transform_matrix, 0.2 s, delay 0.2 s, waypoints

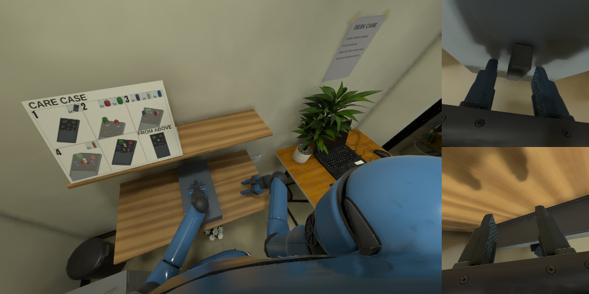R 437 -275 64, 33 62 -71, -88 47 0, 50. L 519 -18 99, 75 -2 -66, 2 100 0, 45. Base. Camera 103 -24 905, 61 -20 -77, -32 -95 0
right matrix: -0.334 -0.882 0.332 0.437 -0.625 0.471 0.622 -0.275 -0.705 0.000 -0.709 0.064; gripper: 0.050
left matrix: -0.664 0.020 0.748 0.519 0.010 1.000 -0.018 -0.018 -0.748 -0.004 -0.664 0.099; gripper: 0.045
base: 0.000 0.000 0.000

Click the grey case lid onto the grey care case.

right matrix: -0.333 -0.882 0.333 0.437 -0.629 0.471 0.619 -0.275 -0.702 -0.003 -0.712 0.064
left matrix: -0.670 0.017 0.742 0.514 0.002 1.000 -0.022 -0.018 -0.743 -0.013 -0.670 0.106
base: 0.000 0.000 -0.001
